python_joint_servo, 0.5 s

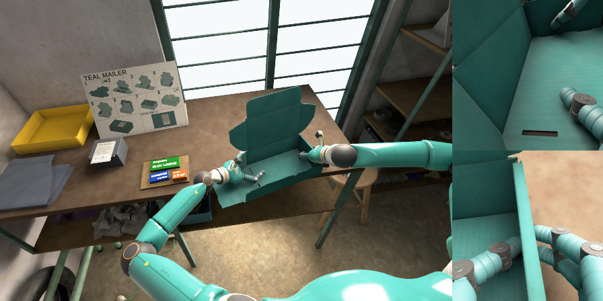R joints 118 67 -81 116 -132 68 -11, 639 -115 852, 72 10 -68, 15 -99 1, 8, tips 0 -12 144, 12 12 146, -12 14 145. L joints 74 70 -43 100 -55 25 -158, 623 94 844, 42 -86 -27, -90 -36 -26, 66, tips 0 42 145, 12 -42 146, -12 -42 147. Torso joints 309. Base. Camera 31 228 1562, 69 -3 -72, -11 -99 -7
right.servo_j([2.058, 1.162, -1.418, 2.016, -2.298, 1.189, -0.192])
right.gripper.move(0.008)
right.move_thumb(0.000, -0.012, 0.144)
right.move_index(0.012, 0.012, 0.146)
right.move_middle(-0.012, 0.014, 0.145)
left.servo_j([1.290, 1.218, -0.750, 1.753, -0.965, 0.441, -2.750])
left.gripper.move(0.066)
left.move_thumb(0.000, 0.042, 0.145)
left.move_index(0.012, -0.042, 0.146)
left.move_middle(-0.012, -0.042, 0.147)
torso.move(0.309)
base.move(0.000, 0.000, 0.000)

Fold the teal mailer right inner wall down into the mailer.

right.servo_j([2.118, 1.115, -1.409, 1.775, -1.953, 1.122, -0.544])
right.gripper.move(0.011)
right.move_thumb(0.000, -0.013, 0.143)
right.move_index(0.012, 0.014, 0.145)
left.servo_j([1.280, 1.212, -0.771, 1.745, -0.990, 0.450, -2.773])
left.gripper.move(0.081)
left.move_thumb(0.000, 0.056, 0.145)
left.move_index(0.012, -0.041, 0.147)
left.move_middle(-0.012, -0.041, 0.147)
